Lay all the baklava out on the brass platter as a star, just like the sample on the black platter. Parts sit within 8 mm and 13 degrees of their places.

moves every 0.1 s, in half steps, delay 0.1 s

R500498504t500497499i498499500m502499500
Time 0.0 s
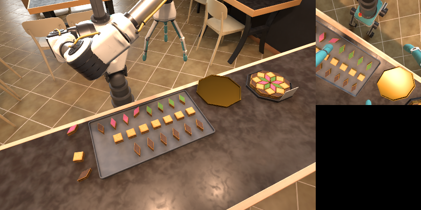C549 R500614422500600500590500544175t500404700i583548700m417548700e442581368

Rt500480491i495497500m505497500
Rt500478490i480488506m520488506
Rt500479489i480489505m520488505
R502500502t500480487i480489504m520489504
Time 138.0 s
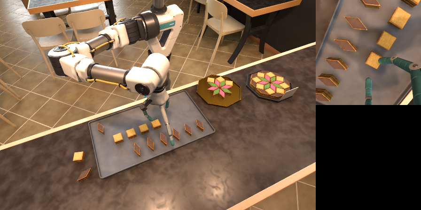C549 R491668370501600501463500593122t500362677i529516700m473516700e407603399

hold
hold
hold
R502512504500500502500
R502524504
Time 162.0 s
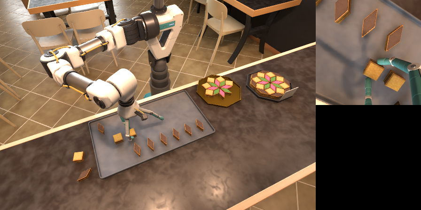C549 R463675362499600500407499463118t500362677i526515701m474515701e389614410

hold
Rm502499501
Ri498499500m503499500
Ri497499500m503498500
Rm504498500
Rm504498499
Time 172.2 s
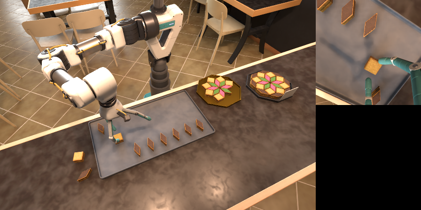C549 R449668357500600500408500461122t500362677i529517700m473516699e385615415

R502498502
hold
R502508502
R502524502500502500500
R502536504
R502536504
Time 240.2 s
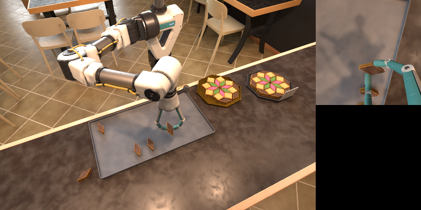C549 R504663363505600500507500400105t500362677i518510702m483509701e417603393

R611494608500470500500
R615498610500468498500
R615498612500468498500e594488480
R615498612500468498500
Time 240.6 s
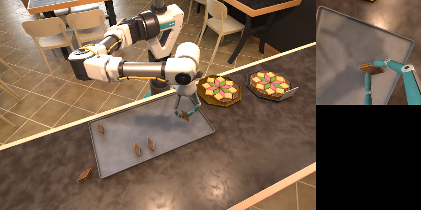C549 R522662379504600501523500403105t500362677i518510702m483509701e429600390

R613498612500468500500
R613498610500468498500
R607506605500470498500
R598514597500474498500e600500499
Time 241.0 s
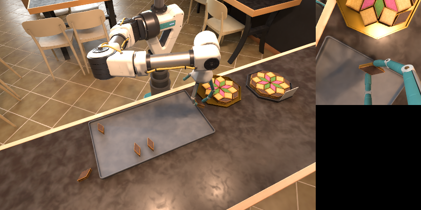C549 R540662396504600502540500408105t500362677i518510702m483509701e447598387

R579524581500478500500e586504501
R561528561500484500500e566510502
R539522539e538508501
R518512522502494498500
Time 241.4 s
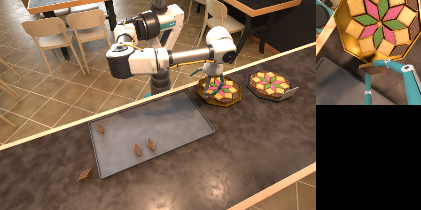C549 R553666408504600502550500413105t500362677i518510702m483509701e462598387

hold
hold
hold
R504514502498502500500
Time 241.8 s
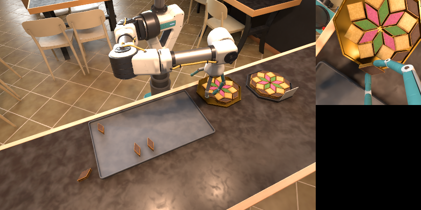C549 R554667410505600503552500414105t500362677i518510702m483509701e464598387

R504528502
R504536502
R502532502
R500522502
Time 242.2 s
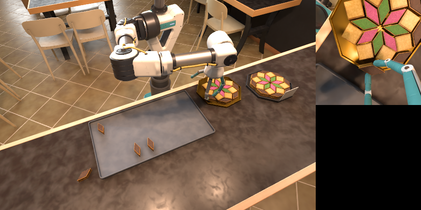C549 R554671410505600502551500414105t500362677i518510702m483509701e465600387

R498516500
hold
hold
hold
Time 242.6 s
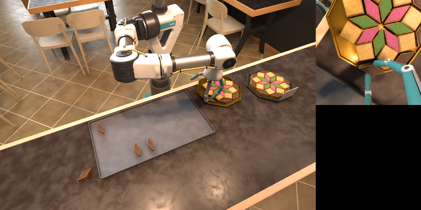C549 R554674409505600502551499414105t500362677i517510702m483509701e465602386

hold
hold
hold
R500498504
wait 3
Ri501501500m498501500
hold
hold
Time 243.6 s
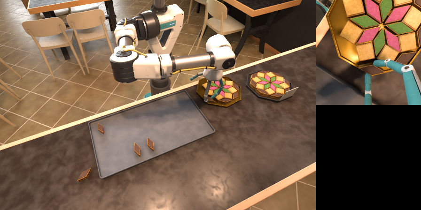C549 R554674409505600502551499414106t500362677i518510702m483509701e464602386

Ri502501500m498501500
hold
Rm499501500
Ri502501499m499501499
Rm499501499
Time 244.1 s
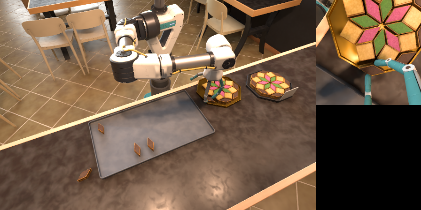C549 R554674409505600502551499414109t500362677i520511702m480511701e464602386

hold
Ri500500499m498501499
Ri499499499
Rm498502500
Rm497502500
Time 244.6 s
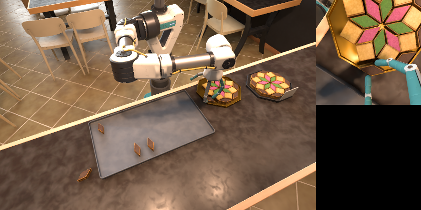C549 R554674409505600502551499414112t500362677i520511700m478513700e464602386

Ri499500500
R500498502502500496500
R496494500507500487500
R494492499514500475500
R490490497519500467500
